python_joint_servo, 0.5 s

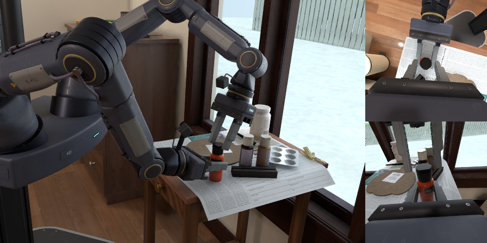R joints 6 68 10 105 133 49 -15, 555 42 50, 62 75 -24, 77 -64 0, 35. L joints -5 58 9 64 -4 72 70, 554 43 110, -24 -35 -91, -82 57 0, 42. Torso joints 438. Camera 701 -828 484, -26 90 -34, 95 29 5
right.servo_j([0.103, 1.188, 0.174, 1.827, 2.314, 0.857, -0.268])
right.gripper.move(0.035)
left.servo_j([-0.089, 1.018, 0.152, 1.112, -0.073, 1.251, 1.222])
left.gripper.move(0.042)
torso.move(0.438)

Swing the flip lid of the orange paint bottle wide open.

right.servo_j([0.102, 1.187, 0.174, 1.828, 2.315, 0.856, -0.268])
right.gripper.move(0.029)
left.servo_j([-0.089, 1.020, 0.152, 1.111, -0.073, 1.252, 1.223])
left.gripper.move(0.035)
